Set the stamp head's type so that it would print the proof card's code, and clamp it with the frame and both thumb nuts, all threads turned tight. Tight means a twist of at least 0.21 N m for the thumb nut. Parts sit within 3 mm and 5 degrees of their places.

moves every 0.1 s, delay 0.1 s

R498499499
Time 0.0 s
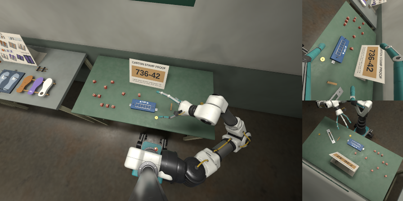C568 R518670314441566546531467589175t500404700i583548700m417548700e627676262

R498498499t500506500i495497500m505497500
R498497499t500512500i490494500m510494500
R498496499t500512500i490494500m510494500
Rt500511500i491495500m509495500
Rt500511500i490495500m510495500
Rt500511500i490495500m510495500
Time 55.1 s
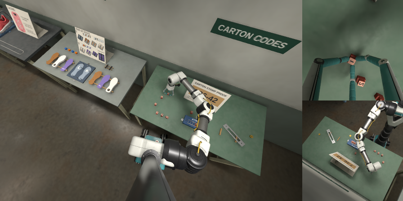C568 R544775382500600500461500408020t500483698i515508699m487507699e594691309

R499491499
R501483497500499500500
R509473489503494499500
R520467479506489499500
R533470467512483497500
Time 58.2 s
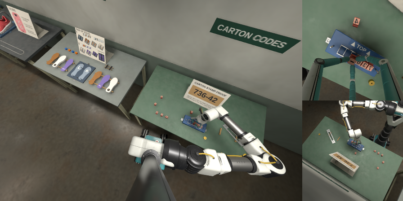C568 R600762299501600499590499457019t500484698i515508698m487508699e642662227

R502513500500504501500
R501511499
R499508499
R499506499
R499504500
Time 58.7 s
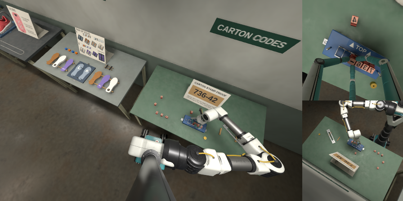C568 R601766299500600499588500453019t500484698i515508698m487508699e642663227

hold
hold
hold
Rt500506498i486495495m514495495
hold
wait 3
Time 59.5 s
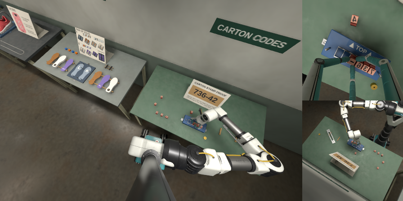C568 R601768299500600499588500453020t500484698i514509698m486508699e642663228

Rt500503499i493497498m507498498
Rt500499500i500500501m500500501
Ri501501500m499500500
Rt500498500i501501500m499501500
Rt500498500i502501499m499501499
Rt500497500i502501500m498501500
Ri503501500m497502500
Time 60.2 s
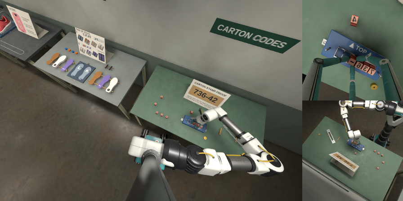C568 R601768300500600499588500453024t500482698i516510699m484509699e642663228

Ri502501500m498501500
Rt500498500i502501500m497502500
Rt500497500i502501500
R498494500t500497501i502501501
R498487500m499501500
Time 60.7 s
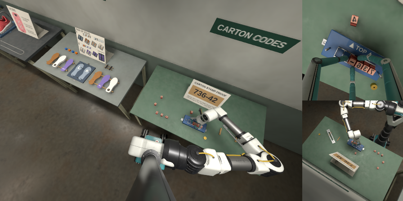C568 R601768300500600499588500453033t500477698i520512699m480511699e642663228

R498477506501499499500
R499470516503497497500
R499471531505494496500
R499479548506490495500e501503529
R499491559505488496500
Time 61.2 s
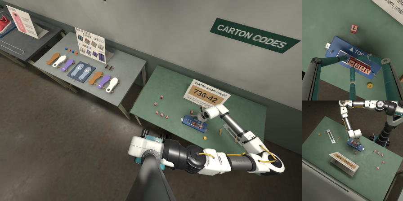C568 R601759306502600503590499457035t500476699i521512700m479512699e642662229

R500504565502486498500
R500515558498487501500
R500524544495489503500
R500527527495492503500
R500525512496495502500
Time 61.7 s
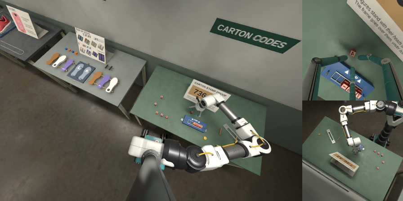C568 R601763328502600502596499473035t500476699i521512700m479512699e640668248

R499517504
R498509500
hold
hold
R499499499
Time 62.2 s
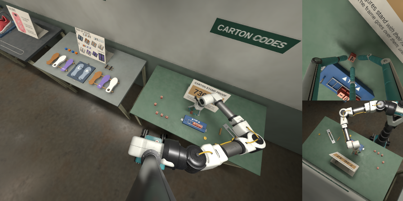C568 R601769330500600500597500476035t500476699i521512700m479512699e639671254

hold
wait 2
R499505499500498500500
R499510498501497500500
R499514498
R499513499
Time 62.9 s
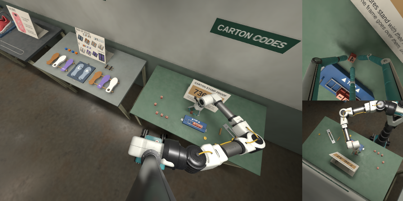C568 R601771330500600500598500478035t500476699i521512700m479512699e639672253

R499510499
R499507500
hold
hold
hold
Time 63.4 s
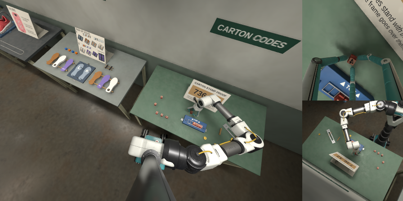C568 R602775330500600501598500479035t500476699i521512700m479512699e638673254

R499499499
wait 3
Rt500502500i498498500m502499500
Rt500508500i493495500m507496500
Rt500503500i499499500m501499500
Rt500505499i493496498m506497499
Rt500501500i498499500m501500500
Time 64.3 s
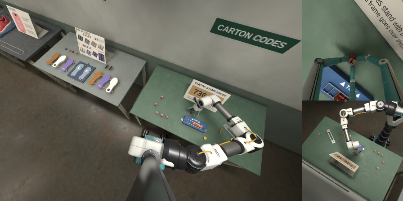C568 R602775330500600501598500479026t500481699i517510700m483510699e638673254

Rt500504500i496498500m503498500
Rt500499500i500500501m501500500
Rt500503499i494497498m506497498
Rt500507497i489494495m511494496
Rt500510497i487493495m513493496
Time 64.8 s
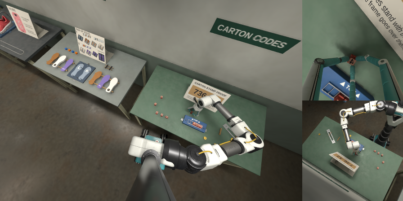C568 R602775330500600501598500479021t500483699i514508699m485509699e638673254

R499498499
R498492499t500508498m513494496
R498483499t500507498
R498469498501502499500
R497457494503504498500
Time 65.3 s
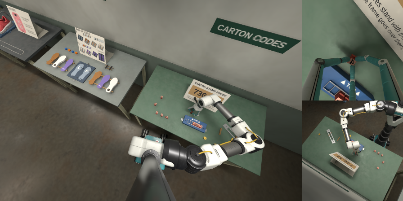C568 R601772330500600501598500479019t500485698i514507699m485508699e638673253

R495450483505506497500
R492450470505508497500
R488459457504510498500
R486472447501511499500
R485488443498511501500
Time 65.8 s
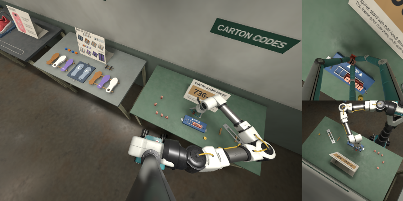C568 R599755321504600507595498469019t500485698i514507699m486508699e641666243

R486501445495510503500
R489514457494508504500
R493522473494506504500i488495496m513494495
R496524487496504503500
R498520495
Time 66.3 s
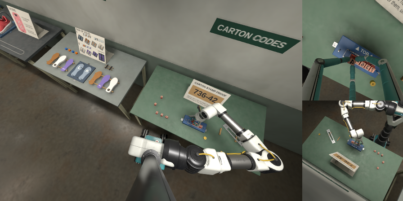C568 R595757303501600501591500458019t500485698i514507699m486508699e642662231

R498512497
R498505499
hold
hold
hold
hold
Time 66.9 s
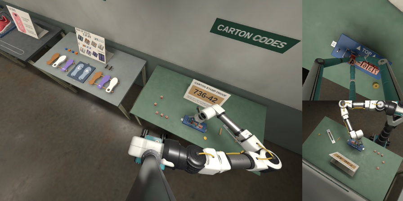C568 R595762302500600500590500457019t500485698i514507699m486508699e642664231

R500505499499501499500
R501510499499501498500i487496496
R501513499
R500511499e499500505
R499508499
R498506499
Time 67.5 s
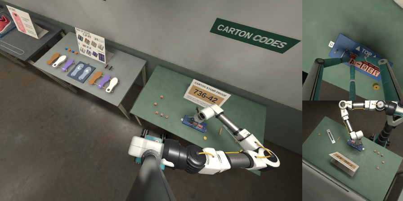C568 R596766302501600499590498456019t500485698i514508699m486508699e642665233

R499504500
hold
hold
Rm514495495
hold
hold
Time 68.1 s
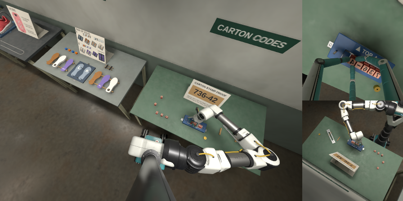C568 R596768302501600499590498456019t500485698i514508699m486508699e642665234

Rt500503499i494498498m507497498
Rt500499500i499500500m500499500
Ri501500500m499500500
Rt500498500i501501500m499501500
R498499499t500498500i502501500m499501500
Rt500497500i502502500m498502500
Rt500495500i505503500m496503500
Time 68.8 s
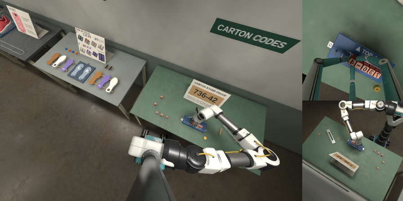C568 R596768302501600499590498456024t500482698i516509699m483509699e642665234

Rt500495501
hold
Rt500498501i502501500
R499494500
R499487500
R495476503
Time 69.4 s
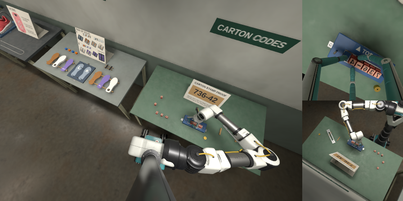C568 R595767302501600499590498456035t500476699i521512699m479512699e642665234

R488466510502500499500
R476465520505499497500
R464471532510497495500
R454482540514496494500
R450491545518495495500
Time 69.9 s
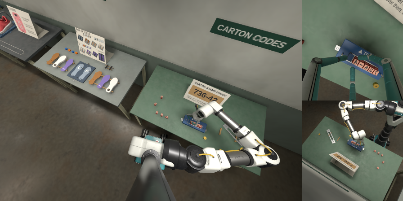C568 R590757308504600504590498457036t500476699i521512699m479512699e642664239

R448496547519495496500
R449498547517495498500
R449498548513494500500e484515552
R450499549508494502500e481513553
R450499550505494503500
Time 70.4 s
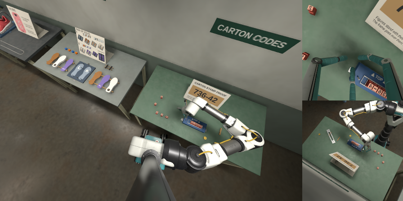C568 R571754328508596527593503463036t500476699i521512699m479512699e637672260

R450499550503494503500
R450499550502494503500
R450499551499494502500
R450500552494494502500
R450502553488495501500
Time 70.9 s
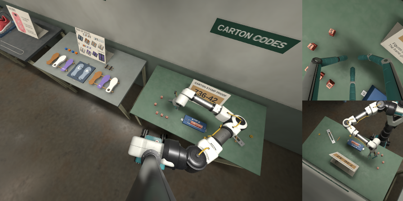C568 R551754349502595531595508471036t500476699i521512699m479512699e626677283

R451508553483495501500
R452515552480496500500
R458523544481496499500
R468529533486497499500
R480530519491498499500
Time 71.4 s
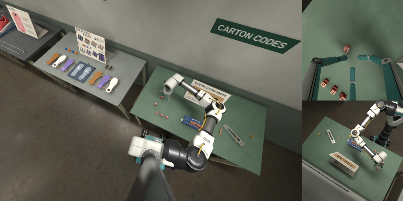C568 R532759368500600508597502477036t500476699i521512699m479512699e601681308

R490526509
R497518503
hold
hold
R499500499
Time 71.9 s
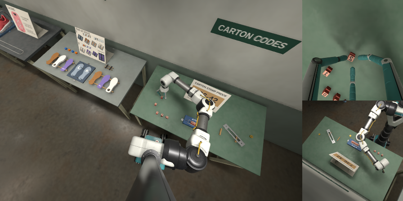C568 R527769373500600499598500478036t500476699i521512699m479512699e592685313

hold
hold
hold
R497505499500499500500
R496510498500498500500
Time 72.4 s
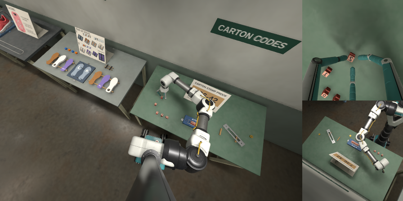C568 R527769373500600500598500478036t500476699i521512699m479512699e592685313

R496513498500497500500
R497512499
R498510499501499500500
R498507499
hold
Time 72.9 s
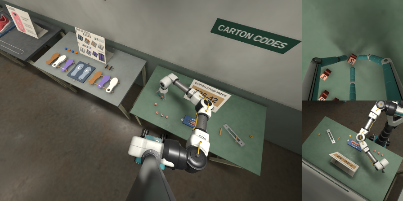C568 R526774373500600500598500481036t500476699i521512699m479512699e590687313

hold
hold
Rt500503500i498499500m502499500
Rt500508500i494496500m506496500
Rt500511500i490494500m509494500
Rt500503499i497498499m503498499
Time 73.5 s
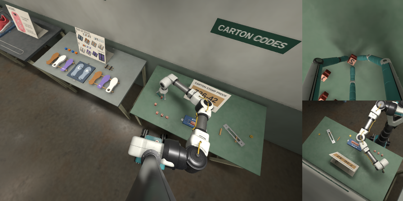C568 R526775373500600500598500481026t500481699i518510699m483510699e590688312

Rt500506498i492496498m508496498
Rt500509496i487493495m513493495
R499498500t500510497
R499491500
R500481498t500507498m513494496
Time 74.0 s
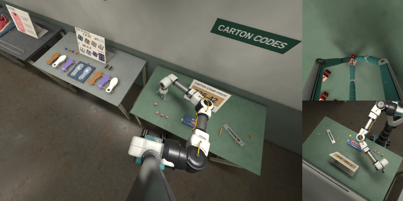C568 R526775373500600500598500481018t500486698i514508699m486507699e590688312

R508470489504501500500
R518464477508502501500
R531469463514504501500
R539477453519504502500
R544486446520505501500
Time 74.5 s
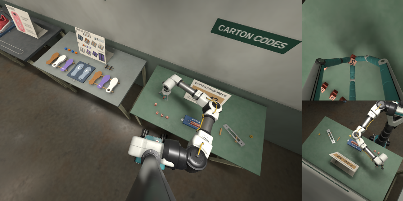C568 R533764366499599511598503478018t500486698i514508699m486507699e602683307

R545491442519505500500
R545492442513506499500
R545492443507506498500
R546492446501507498500i487495495
R546492447498507497500
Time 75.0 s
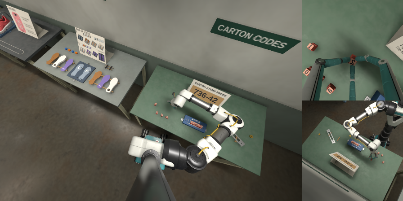C568 R552760346501595532596508472018t500486698i514508699m486507699e626680282

R546492447496507497500
R546492447494507498500e527477441
R547491448489507499500
R548491449484506501500
R549492450481506504500
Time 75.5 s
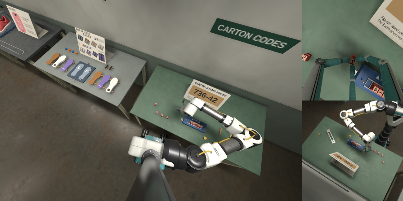C568 R571757324507597524593503462018t500486698i514508698m486507699e637672260

R548494452480505506500
R541502458484504506500
R532510467489503504500i487495496m514495495
R518516480493502502500
R508517490
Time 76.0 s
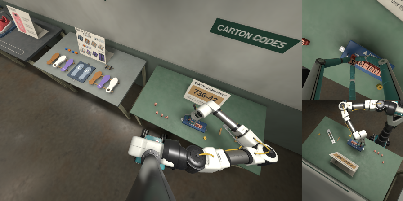C568 R588758306501600502590500456018t500486698i514508698m486508699e642665239

R501512497
hold
R499501499
hold
hold
R499505500499500498500
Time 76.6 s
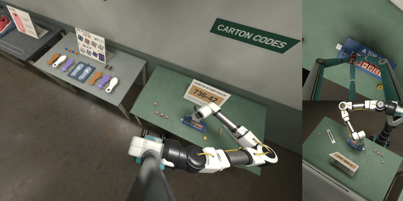C568 R590762304500600500590500456018t500487698i514508699m486508699e642666237

R499510501498500496500
R498512501
R499511500
R499508500
R499506499
